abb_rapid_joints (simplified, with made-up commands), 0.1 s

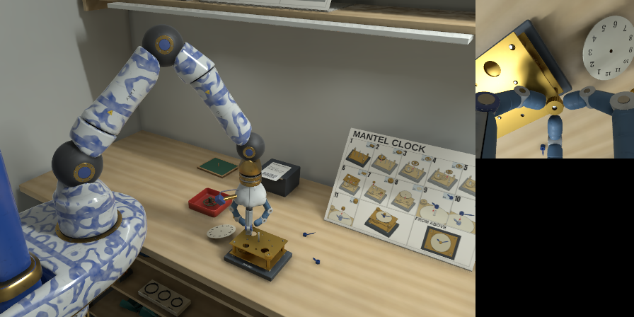R joints 22 38 -24 114 26 33 -92, 372 -281 62, 0 -1 -100, 88 48 -1, 24, tips 0 -20 133, 17 10 132, -17 10 132. Torso joints 558. Base. Camera -446 -791 766, 74 50 -45, 56 -83 0
MoveAbsJ [21.9,37.5,-24.3,114.4,26.4,33.2,-92.5], v10, fine, tool0;
g_MoveTo 24.1;
Set_thumb [0.0,-20.0,132.5];
Set_index [17.2,9.9,132.5];
Set_middle [-17.4,10.5,132.2];
Set_torso [557.9];
Set_base [0.0,0.0,0.0];

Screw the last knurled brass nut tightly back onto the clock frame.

MoveAbsJ [26.9,36.3,-18.0,114.4,19.3,31.8,-115.4], v300, fine, tool0;
g_MoveTo 24.3;
Set_thumb [0.0,-19.8,132.3];
Set_index [17.4,10.0,132.6];
Set_middle [-16.9,9.9,132.6];
